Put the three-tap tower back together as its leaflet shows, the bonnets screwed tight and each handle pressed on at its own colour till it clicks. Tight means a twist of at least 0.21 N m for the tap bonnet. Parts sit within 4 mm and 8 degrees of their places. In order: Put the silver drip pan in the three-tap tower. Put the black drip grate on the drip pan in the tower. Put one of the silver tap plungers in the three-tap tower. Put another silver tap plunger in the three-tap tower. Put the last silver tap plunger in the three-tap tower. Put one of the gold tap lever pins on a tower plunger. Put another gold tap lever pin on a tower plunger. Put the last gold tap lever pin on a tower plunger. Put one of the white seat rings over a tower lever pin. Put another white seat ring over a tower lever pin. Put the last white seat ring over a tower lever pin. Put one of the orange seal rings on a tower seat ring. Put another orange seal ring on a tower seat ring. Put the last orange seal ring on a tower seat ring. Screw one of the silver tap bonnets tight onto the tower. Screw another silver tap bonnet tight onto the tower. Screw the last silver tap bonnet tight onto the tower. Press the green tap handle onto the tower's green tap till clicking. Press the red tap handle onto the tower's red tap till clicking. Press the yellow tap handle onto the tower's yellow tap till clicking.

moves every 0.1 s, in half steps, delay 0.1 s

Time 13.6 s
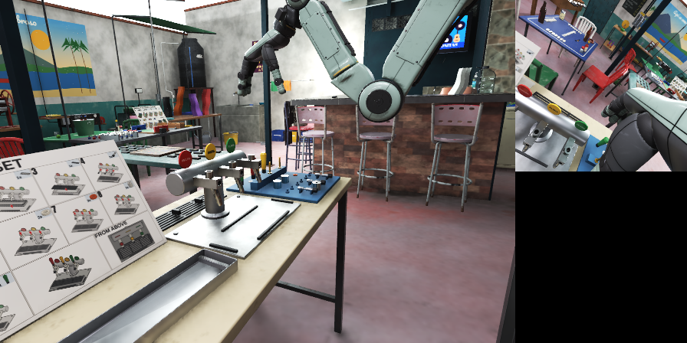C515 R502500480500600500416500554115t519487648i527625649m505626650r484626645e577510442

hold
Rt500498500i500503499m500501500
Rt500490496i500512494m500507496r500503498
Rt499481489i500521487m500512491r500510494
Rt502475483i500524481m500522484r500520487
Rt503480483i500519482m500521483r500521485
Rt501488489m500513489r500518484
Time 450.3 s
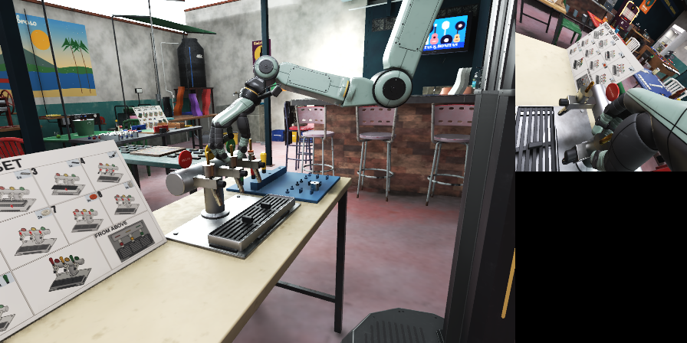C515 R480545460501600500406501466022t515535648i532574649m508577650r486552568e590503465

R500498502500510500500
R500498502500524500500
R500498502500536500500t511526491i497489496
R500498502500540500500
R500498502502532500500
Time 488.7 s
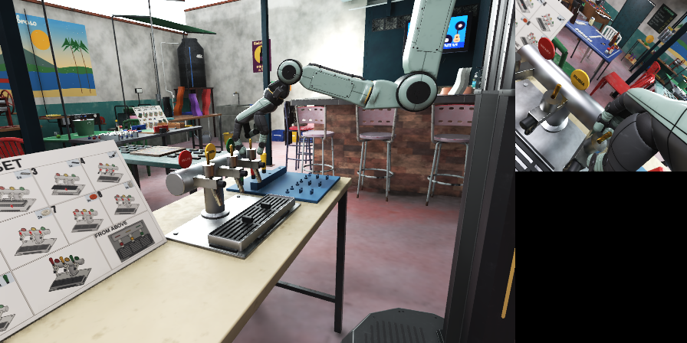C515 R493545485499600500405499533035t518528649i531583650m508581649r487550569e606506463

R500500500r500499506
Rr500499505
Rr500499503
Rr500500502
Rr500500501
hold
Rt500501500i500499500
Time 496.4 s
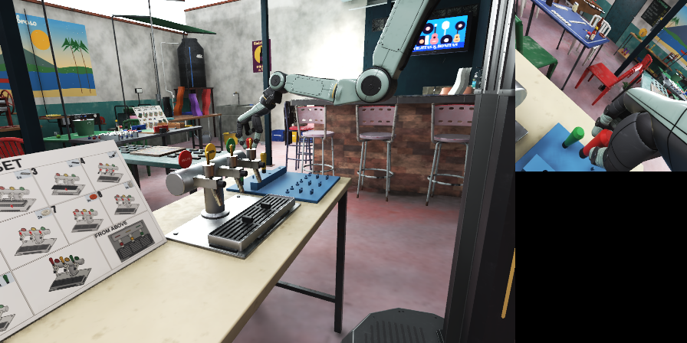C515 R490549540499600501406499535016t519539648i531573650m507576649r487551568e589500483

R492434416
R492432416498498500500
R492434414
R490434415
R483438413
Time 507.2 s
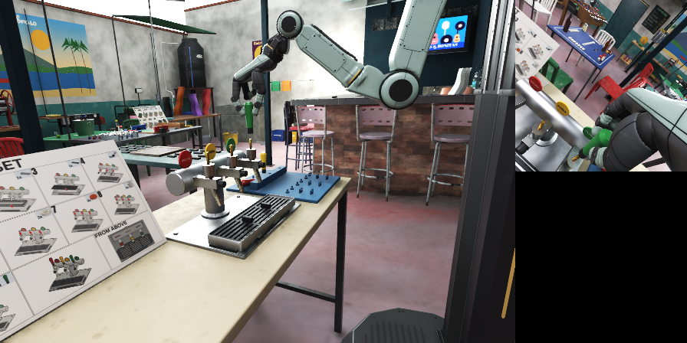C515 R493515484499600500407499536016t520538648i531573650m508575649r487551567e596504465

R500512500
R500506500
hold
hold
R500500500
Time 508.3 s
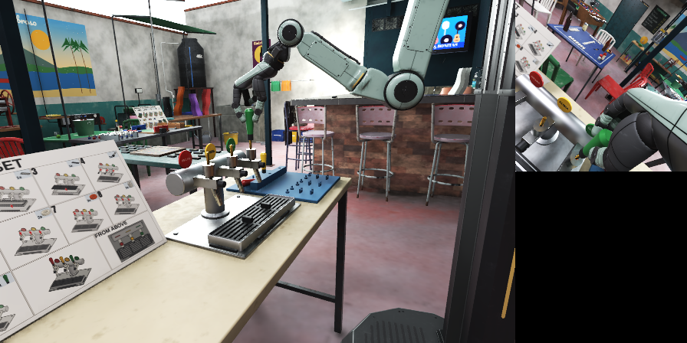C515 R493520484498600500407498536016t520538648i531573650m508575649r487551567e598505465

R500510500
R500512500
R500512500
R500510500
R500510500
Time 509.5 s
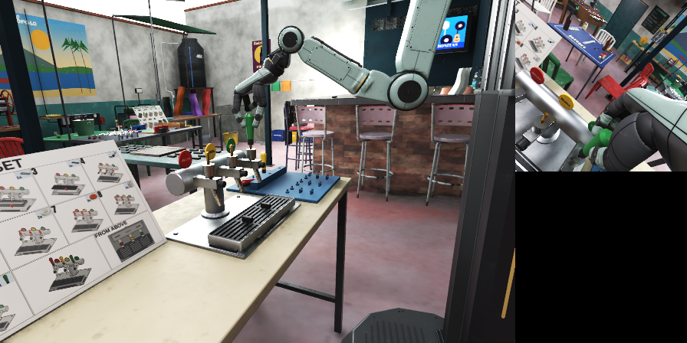C515 R493524484498600500407498536016t520539648i531573649m508575649r487551567e601505464

R500492500
hold
hold
R502498500
hold
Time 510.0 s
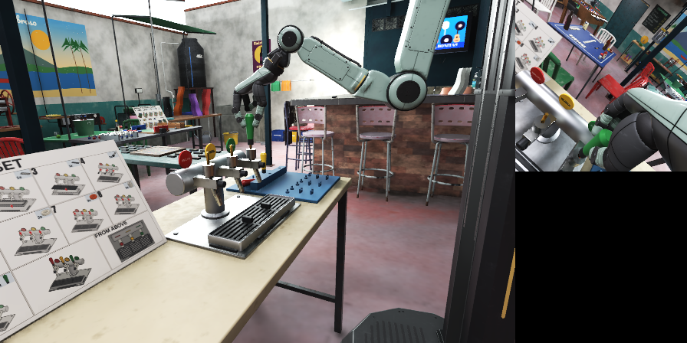C515 R493523484498600500407498536016t520539648i531573649m508575649r487551567e600505464

hold
hold
R500500500
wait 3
Rt501514496i498493498m499492497
Rt500504499i500498499m500498499
Rt500499500i500501500m500501500
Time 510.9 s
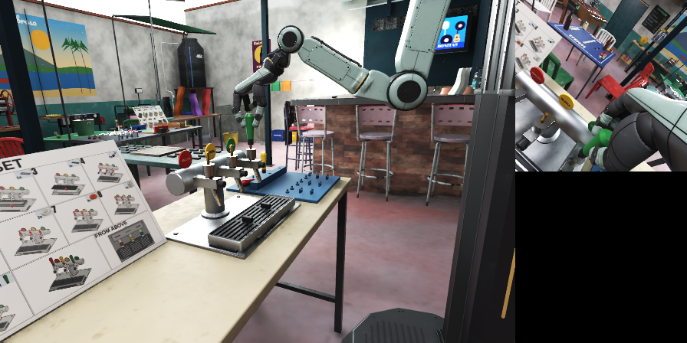C515 R493523484498600500407498536018t520538648i531574649m508576650r487551567e600505464

hold
Ri500501500m500501500
Rt500499500i500501500
Rt500497500i500503500m500503500
Rt500492500i500508500m500508500r500498504
Rt500492500m500508500r500497507
Rt500495500m500504500r500498509
Ri499502500r500499507
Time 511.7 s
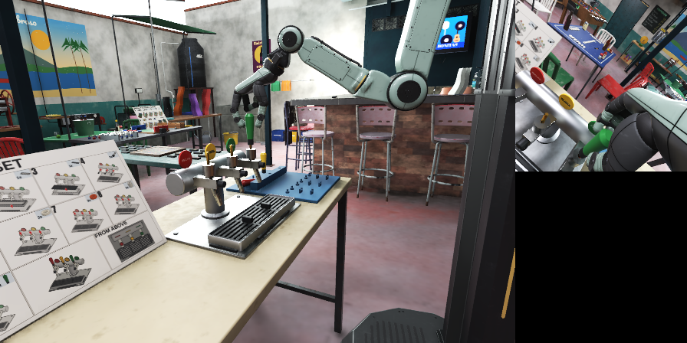C515 R493523484498600500407498536036t519529648i531583649m508585650r487549573e600505464

Rr500500505
hold
Rr500500502
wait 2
R500480500t500497500i500503500m500503500
R500462500t500494500i500506500m500506500
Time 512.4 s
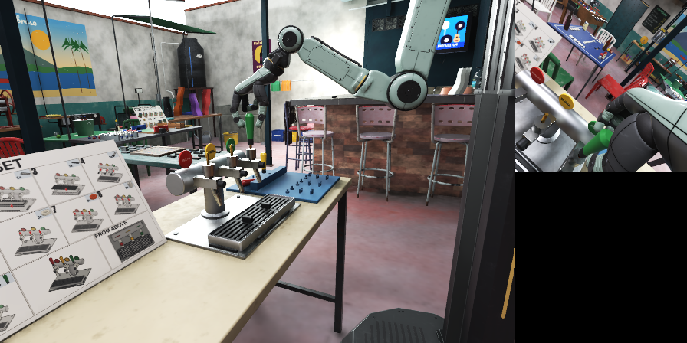C515 R493524484498600500407498536037t519528648i530584649m508585650r487548580e600505464

R498460504500502500500t500491500i500509500m500509500
R499468514502506500500t500489500i500510500m500510500
R499488532502514500500t500489500i500511500m500511500
R499512550500520502500t500489500i500511500m500511500
R499538568500528504500t500489500i500511500m500511500
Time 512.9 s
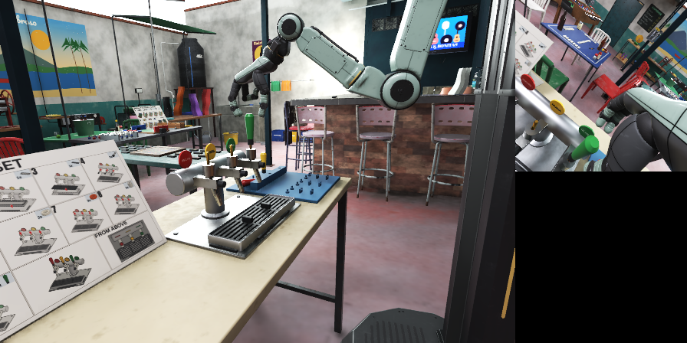C515 R493516488498600501409497541063t519515649i530597650m508598650r487548580e596504465

R498558581502534504500t500490500i500509500m500509500
R494568585504536504500
R490568585505536506500
R486570584507534505500m500501500
R484572582506534503500
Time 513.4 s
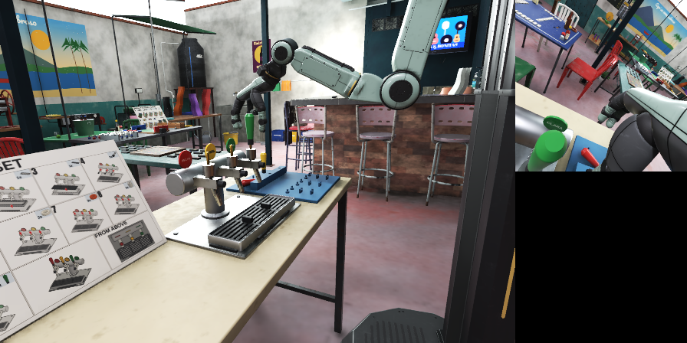C515 R492530509495600503425494566089t519502649i531610650m508610650r487548580e597504467

R484574580506536503500
R483576576506536503500
R485578574506536503500
R489580569506536503500
R490578561506532503500
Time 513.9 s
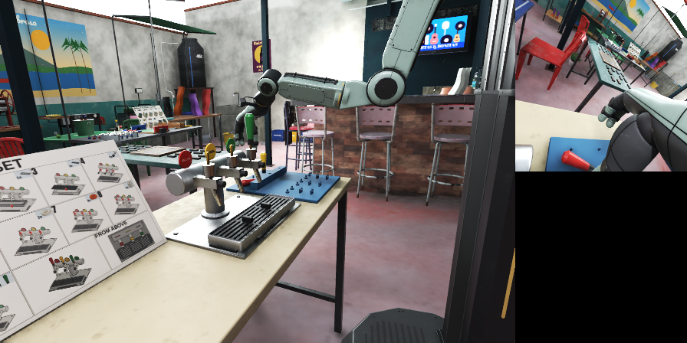C515 R487551531495599509451490587089t519502649i531610650m508611650r487548580e589502472

R491572551504526504500
R495562535504518502500
R498552520504510502500
R499540508502504502500
R500530500
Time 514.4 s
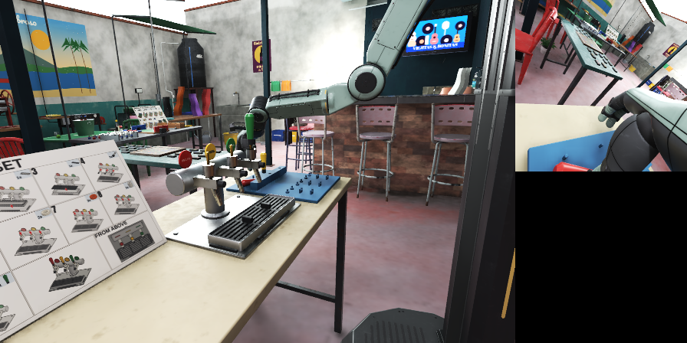C515 R485569544496599513471486595089t519502649i531610650m508611650r487548580e579498477

R500516498
hold
hold
hold
R500508500
R500516502
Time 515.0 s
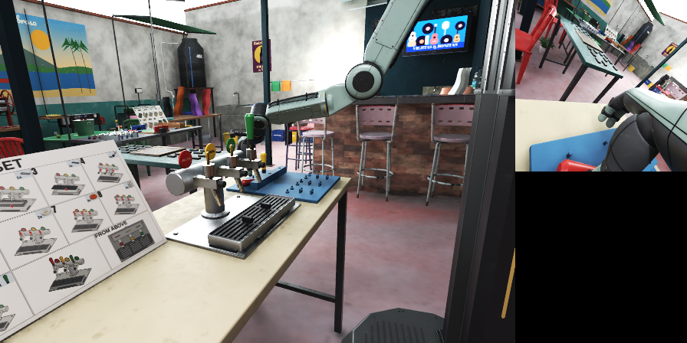C515 R485573544496599514471486595089t519502649i531610650m508611650r487548580e577497477

R500522502500502500500
R500524502
R502524500
R502522502
R501518506
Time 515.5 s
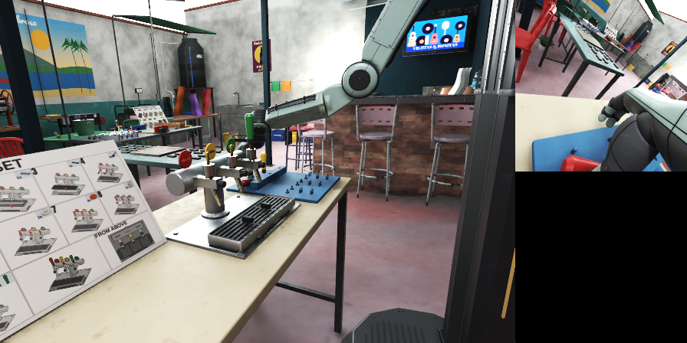C515 R485579544496599514472486595089t519502649i531610650m508611650r487548580e575496478

R501514510
R501512512
R503510514
R504506516
R502502516
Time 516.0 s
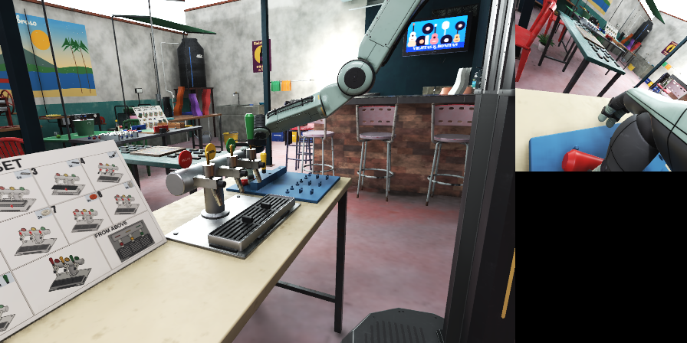C515 R486583547496599514472486595089t519502649i531610650m508611650r487548580e573494480

R502502516
R504502518
R504502518t501500500
R504502516
R504500516
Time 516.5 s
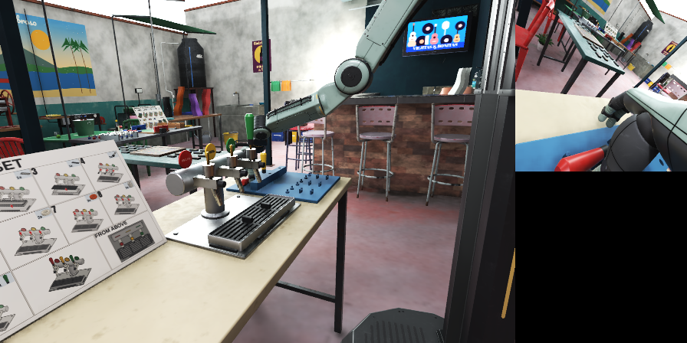C515 R487584551496599514472486595090t519502649i531610650m508611650r487548580e571493483

R504496516
R503488512
R503478506
R504470502
R506466497
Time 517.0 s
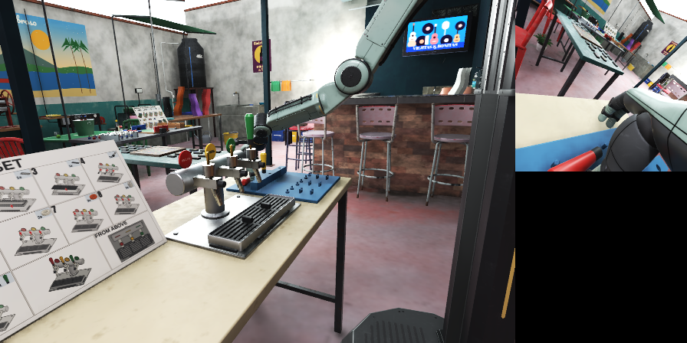C515 R487582555496599514472486595090t520501649i531610650m508611650r487548580e573494484

R506468497
R504472498
R502484500
hold
hold
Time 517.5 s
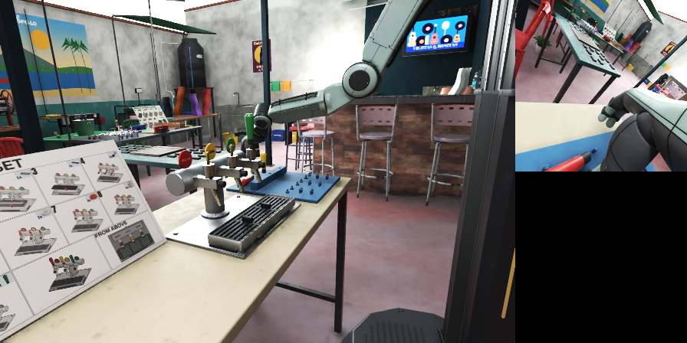C515 R489574554496599514472486595090t520501649i531610650m508611650r487548580e577496481

hold
R500500496500492498500t500503500i500497500m500498500
R499502492497482494500t500506500i500493500m500495500
R499504488497474494500t500509500i500491500m500492500
R497504486499470494500t500510500i500490500m500490500
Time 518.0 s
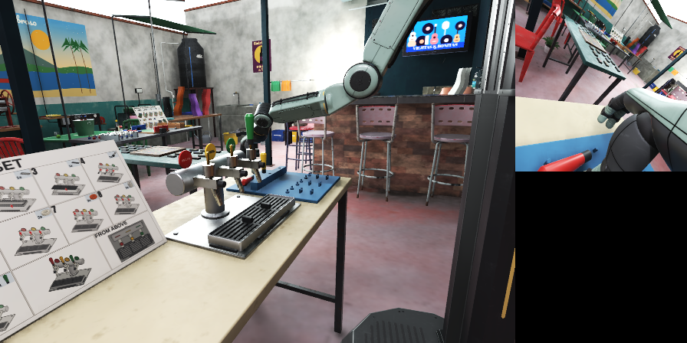C515 R488574553497599512463488592081t520506649i531605650m508607650r487548580e578497481

R497504486499468492500t500511500i500490500m500489500
R495502486499466492500t500511500i500489500m500489500
R497504486499466492500t499511500i500489500m500489500
R497504486499466492500t499509500i500490500m500489500
R497504486499466492500t500508500i500496500m500495500
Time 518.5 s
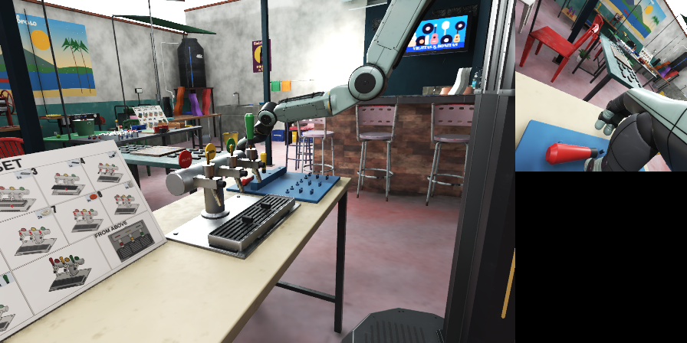C515 R488575549501599512435492576047t519522649i531588650m508589650r487548580e582498481

R496504484499466492500t500502500i500497500m500496500
R496504484501466494500t500503500
R496504484501466494500t500501500i500499500
R497504486501468492500t501509498i500496499m500495498r500500497
R497502488501470492500t500501500i500499500m500499500r500501500
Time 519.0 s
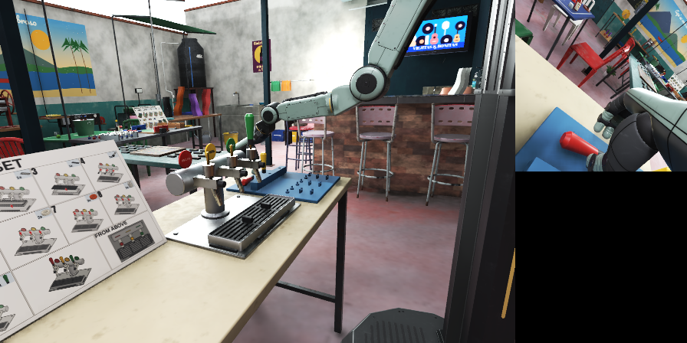C515 R487577545505599514414497551036t519528649i530583650m508583650r487548580e583499482

R497504488501472494500t500505499i500498500m500497499r500500499
R497504490502478496500t500497501i500502501m500502501r500500502
hold
R500500498t500497501r500500501
hold
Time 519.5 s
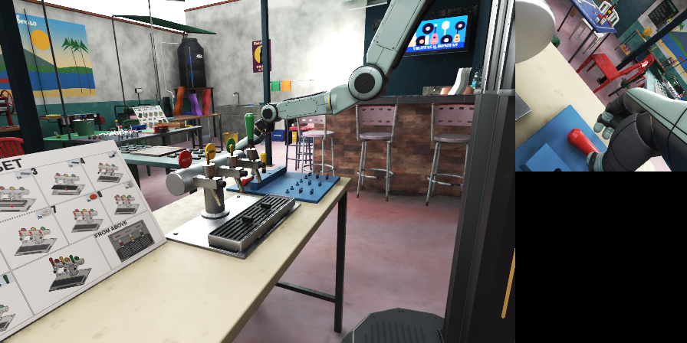C515 R486577543506598516406500534034t520530649i531583650m508583650r487548580e583498483

R500500498500498500500
hold
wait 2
R502504502
R502510502
R502512502
